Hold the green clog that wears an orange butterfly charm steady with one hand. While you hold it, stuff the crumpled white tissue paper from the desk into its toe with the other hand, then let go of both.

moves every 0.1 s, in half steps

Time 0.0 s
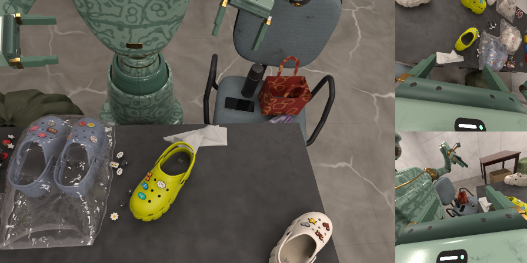C560 R430635385597506523523506403110e361684420 L540642401475573436404472505110e599647471

hold
R506498496504504500500 L494498496502500498500e500488490
R516494490508510500500 L490498490506498494500e500470476
R522494486512514500500 L488498486510496494500e497470460
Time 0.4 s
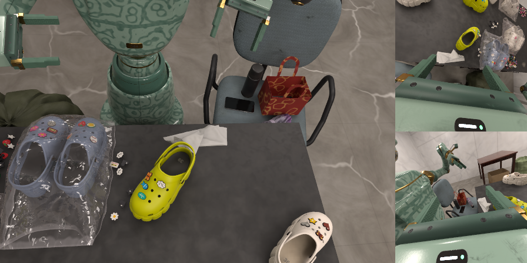C560 R432635383598506519519510402110e362684420 L538642399478575438403474503110e599644468

R524494484514516500500 L486498484512496492500e491482440
R532492481516520500500 L480496480514496488500
R540490475520526498500 L476494474516496486500
R544488471524530498500 L472492470518494484500
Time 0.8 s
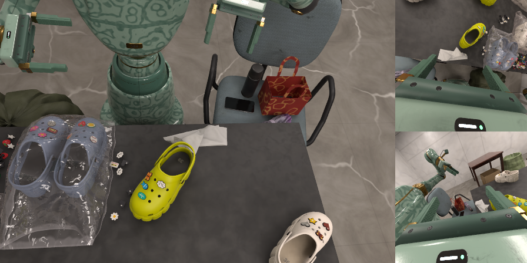C560 R440633378600504504503524403110e366687419 L534642394485583447402481498110e595640452

R544488471526530500500 L472492470518494484500
R544488471524530500500 L472492472518494484500
R544488471524530498500 L472494472518494484500
R544488471524530498500 L472494470518494484500e461440451
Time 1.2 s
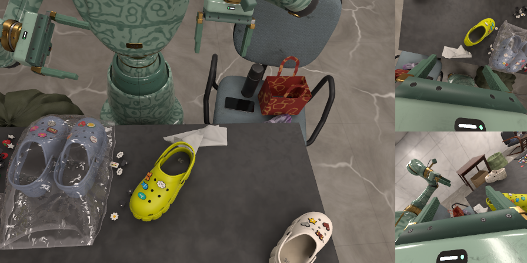C560 R449631372598505483483541411110e371687417 L528641388498591459401494491110e587630436

R544490471524530500500 L474494472518494486500e461438461
R542490471526530500500 L484494482512494490500e470454476
R542490471526530500500
R544492471524530500500 L500498500500500500500
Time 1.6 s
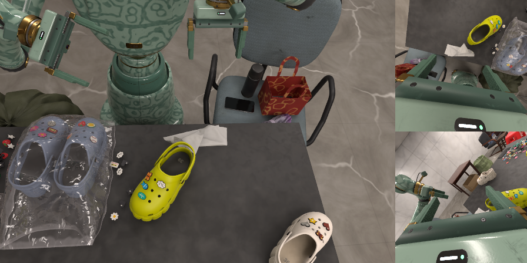C560 R459629365593510464465557425110e377685412 L525640384505594466401500488110e581621430

R544490473524530500500
R542492473524530500500
R540492471524530500500
R540492473526530500500 L500500502
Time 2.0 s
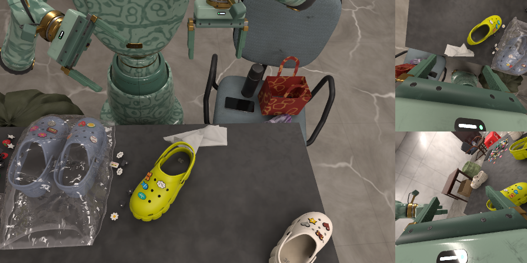C560 R468627359583518448451568446110e385680405 L525640384504594466401500488110e581621430

R542492475526530500500e521444460
R542492475524530500500e507426458
R540494473524530500500e493406458
R538494473526530500500e489384460
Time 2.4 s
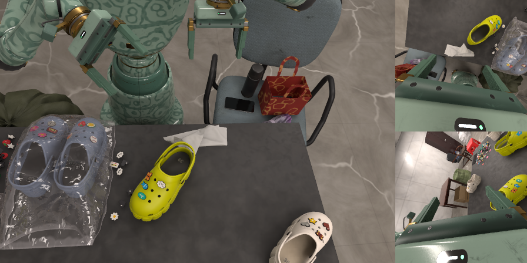C560 R477626353570529435442576471110e388665397 L525640384504594466401500488110e581621430

R536494475524528500500e494380468
R524496482516520500500e502418482
hold
hold
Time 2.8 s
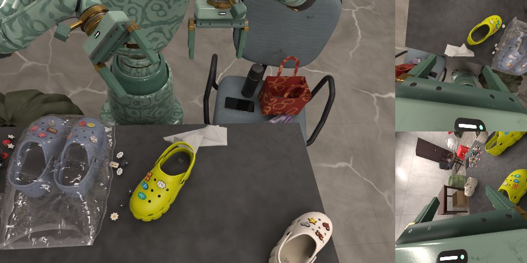C560 R481625350563535430440578485110e388648392 L525640384504594466401500488110e581621430

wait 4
R500498502 L500498502
hold
hold
hold
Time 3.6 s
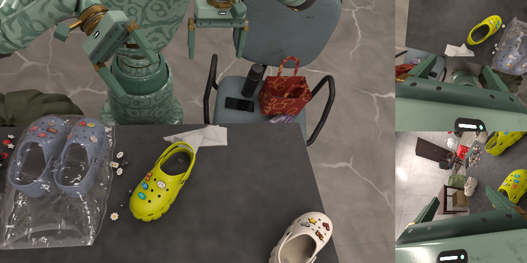C560 R481625350563535431440578485110e388648392 L525640384504594466401500488110e581621430

R500502502 L500500502
R500508500502500500500e500506498 L500508502e502502502
R500518500e500516494 L500518500e504508502
R500530498e498526488 L500530498e506516500
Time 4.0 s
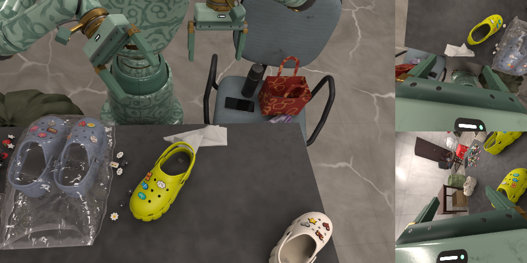C560 R481628350563536431440578486110e388650392 L525643384504594466401500488110e582622431

R500540498e496534486 L500538498502500500500e506526498
R498546498e494538486 L500546498e508534496
R498552500500500500500e492542486 L500554500e508538496
R500552502e492540484 L500552502e508540494
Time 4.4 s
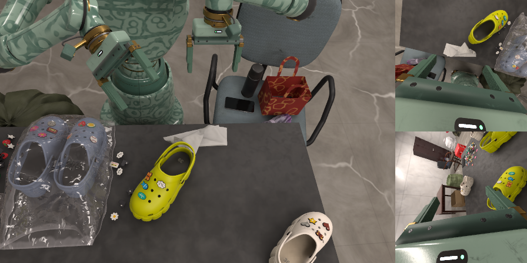C560 R481639350563536431440578486110e386658389 L525654384504594467401500488110e583629430

R500546500e496536482 L500544500e506538492
R500540500e496534482 L500540500e506538490
R500540500e496534482 L500542500e506538492
R500542500e496534482 L500542502e506538492
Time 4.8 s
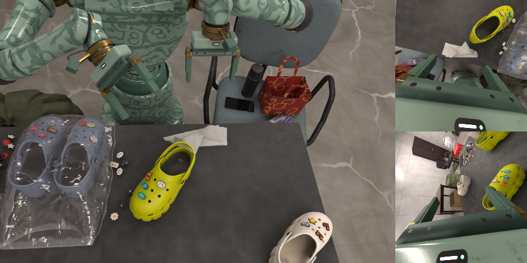C560 R481649349563536431440578486110e385666385 L525663383504594467401500488110e585637428

R500544502e496534482 L500544502e506538490
R500542502e496532482 L500542500502500500500e504538490
R500540500e496532482 L500540500e504538490
R500540500e496530482 L500540502e506536490
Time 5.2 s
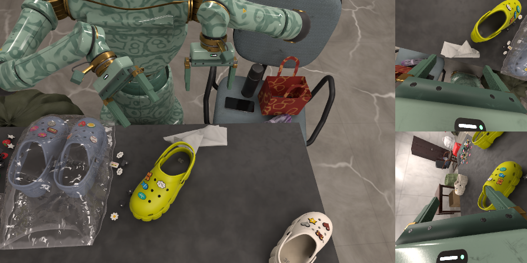C560 R481658349563536431440578486110e384673381 L525672383504594467401500488110e586645426

R500542502e496530482 L500540502e506538490
R500538502e498530480 L500538500e504536490
R500540502e498532480 L498542502e506538490
R500540502e498530480 L498542502e506538490
